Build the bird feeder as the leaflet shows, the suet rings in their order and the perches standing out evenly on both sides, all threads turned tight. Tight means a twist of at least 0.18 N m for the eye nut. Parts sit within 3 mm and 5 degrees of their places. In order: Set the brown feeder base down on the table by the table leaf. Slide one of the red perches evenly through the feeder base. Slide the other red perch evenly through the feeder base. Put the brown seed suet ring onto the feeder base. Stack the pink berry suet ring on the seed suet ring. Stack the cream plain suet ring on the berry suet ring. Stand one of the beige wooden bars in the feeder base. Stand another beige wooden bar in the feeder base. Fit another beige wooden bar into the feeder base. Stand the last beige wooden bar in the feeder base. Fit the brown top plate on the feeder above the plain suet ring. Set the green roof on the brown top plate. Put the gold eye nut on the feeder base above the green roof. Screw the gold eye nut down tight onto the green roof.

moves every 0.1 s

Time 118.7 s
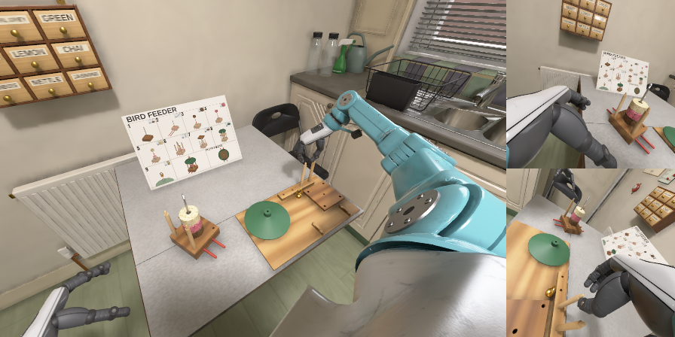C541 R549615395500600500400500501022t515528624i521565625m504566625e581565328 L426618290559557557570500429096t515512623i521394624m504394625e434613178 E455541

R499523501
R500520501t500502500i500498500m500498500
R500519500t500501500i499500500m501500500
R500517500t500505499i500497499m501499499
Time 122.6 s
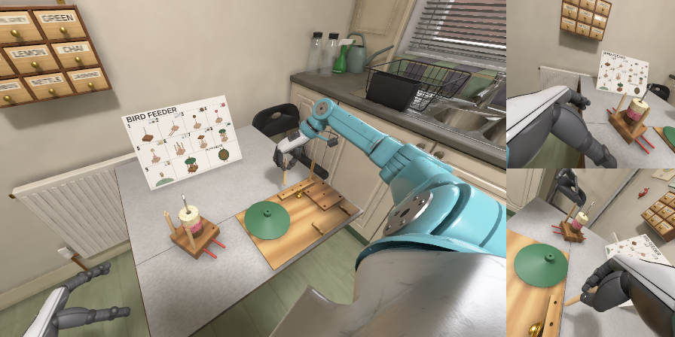C541 R527616386500600501400500495002t516538623i521553625m504557625e581570326 L426618290559557557570500429096t515512623i521394624m504394625e434613178 E455541

R451494479500496501500t500510497i499495498
R451493479500496501500
R452493478500494501500t500506498i500497499m500495498
R452494478500491501500
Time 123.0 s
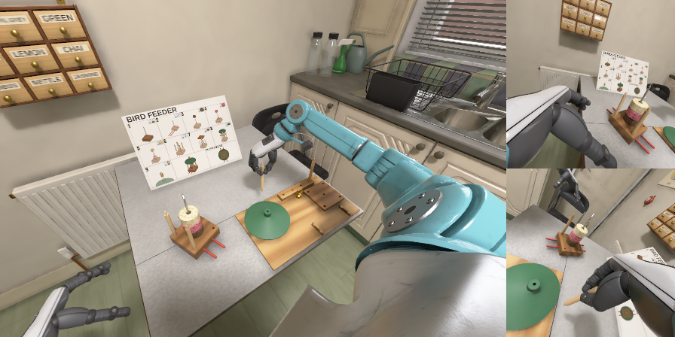C541 R509613378500600502401500489002t516538624i521553624m504557625e574574328 L426618290559557557570500429096t515512623i521394624m504394625e434613178 E455541

R451498479500489502500
R451501480500488502500
R451502480500488501500
R451502480500489501500
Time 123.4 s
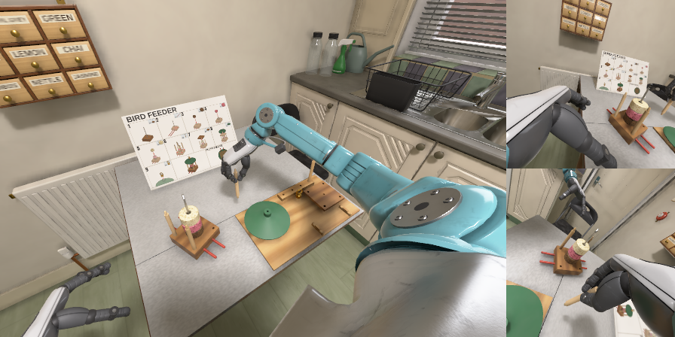C541 R485613368498600501404498471002t516538624i521553624m504557625e560579331 L426618290559557557570500429096t515512623i521394624m504394625e434613178 E455541

R450503480501491501500
R451503480501491501500
R453504481500492501500
R456504483500492501500
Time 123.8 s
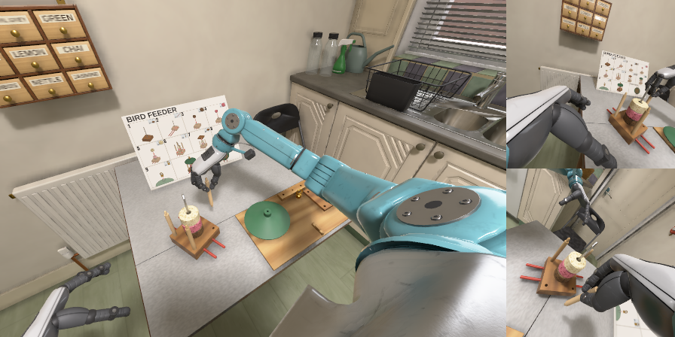C541 R464614360497600501409497458002t516538624i521553624m504557625e542581332 L426618290559557557570500429096t515512623i521394624m504394625e434613178 E455541

R464505486501493502500
R474505490501495501500t500509498i500496499m501494498
R486508494500497501500t500509497m501494497
R495510498
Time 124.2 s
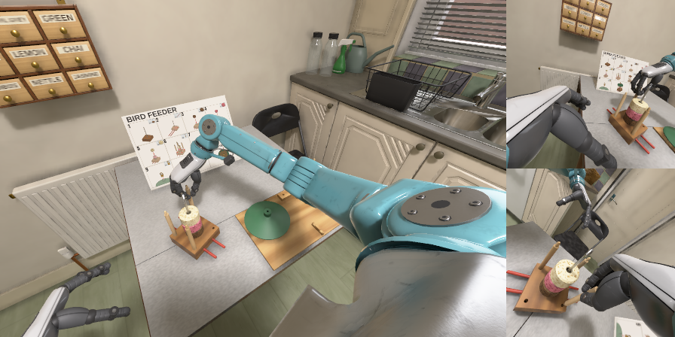C541 R452617355495600501413496451002t516538624i521553625m504557626e531581331 L426618290559557557570500429096t515512623i521394624m504394625e434613178 E455541

R499508500t500510497i499495498m500493497
R500503500
hold
hold
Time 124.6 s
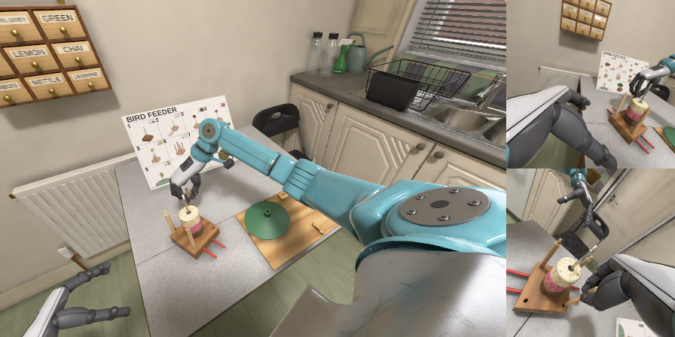C541 R452619355495600501413496451001t516539624i521552625m504557625e531582331 L426618290559557557570500429096t515512623i521394624m504394625e434613178 E455541

hold
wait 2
R500502500501500499500
R500504500
R499506500500500499500
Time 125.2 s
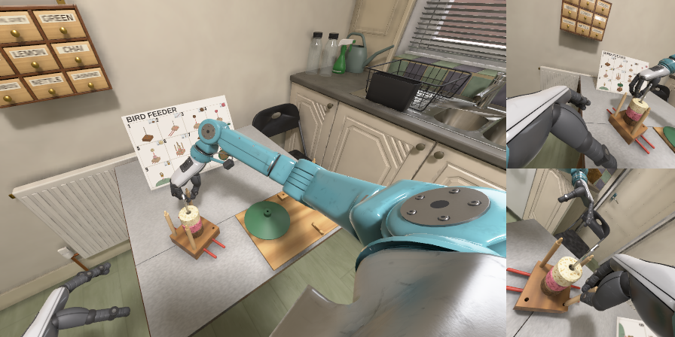C541 R452619355496600502413497451001t516539624i521552625m504557626e531582331 L426618290559557557570500429096t515512623i521394624m504394625e434613178 E455541

R500508500
R500508500
R500507500
R500505500
